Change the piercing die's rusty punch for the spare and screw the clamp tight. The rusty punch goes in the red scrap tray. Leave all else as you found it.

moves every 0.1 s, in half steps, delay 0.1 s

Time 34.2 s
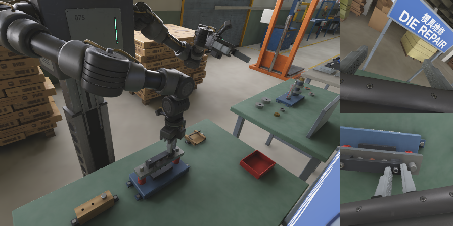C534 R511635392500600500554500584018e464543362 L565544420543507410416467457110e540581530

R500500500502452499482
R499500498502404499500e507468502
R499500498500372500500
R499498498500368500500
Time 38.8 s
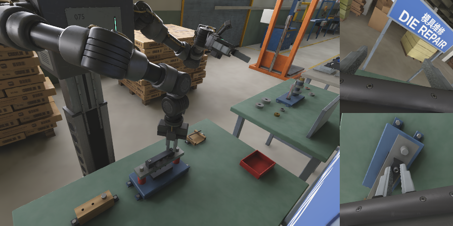C534 R511635392500600500596500471016e467533364 L565544420543507410416467457110e540582530

R498500501500638500500
R498500501500636500500
R500500500500636500500
R500500500500636500500e495524497
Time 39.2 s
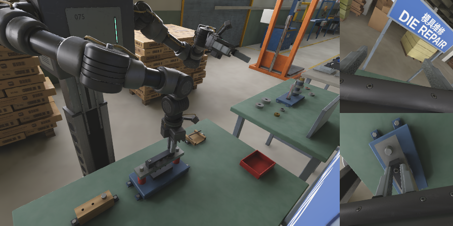C534 R511635392500600500537500407016e465540361 L565544420543507410416466457110e540582530

R500500500500638500500e499510498
R500500500500636500500e500502500
R499500498500636500500e504496502
R499498498500636500500e504496502
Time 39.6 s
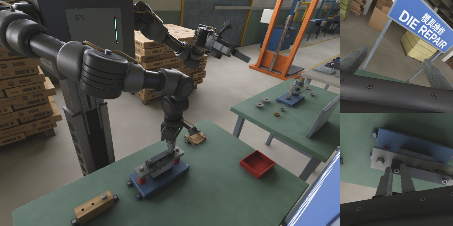C534 R511635392500600500450500413016e464543361 L565544420543507410416467457110e540582530

R499500498500638500500e504498502
R501498502500638500500e503496503
R500500500500638500500e503502503
R498500501500638500500e497506500
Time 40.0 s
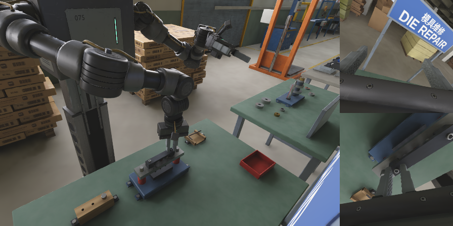C534 R511635392500600500401500484016e464543361 L565544420543507410416467457110e540582529

R498500501501638502500e497502500
R500500500500638500500e497496500
R500500500500636500500e500498500
R500500500500636500500e500498500
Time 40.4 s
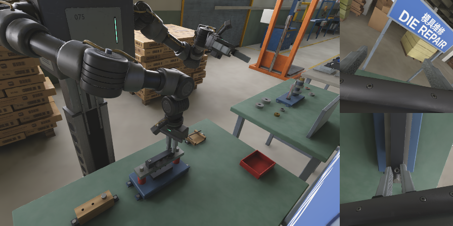C534 R511635392500600500427500568016e464543361 L565544420543507410416467457110e540582530

R500498500500638500500e500502500
R499498498500638500500e499502498
R498500501500636500500
R499500498500636500500
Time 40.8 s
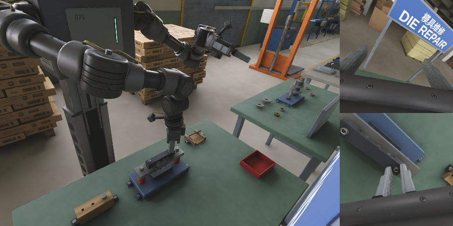C534 R511635392500600500507500600016e464543361 L565544420543507410416466457110e540582530

R500502500502630499500e492530497
R500500500500586500500
R500500500500540500500
hold
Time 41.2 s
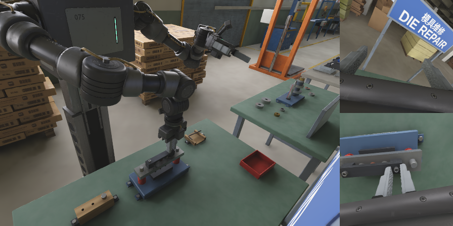C534 R511635392500600500571500571016e463548361 L565544420543507410416467457110e540582530

hold
hold
R499500498500450500484
R499502498500400500500
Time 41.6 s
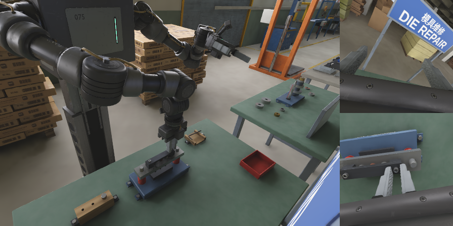C534 R511635392500600500571500571016e463548361 L565544420543507410416466457110e540582530

R500500500500366500500e506466500
R500500500500364500500
R499500498500362500500
R499500498500362500500e512462508
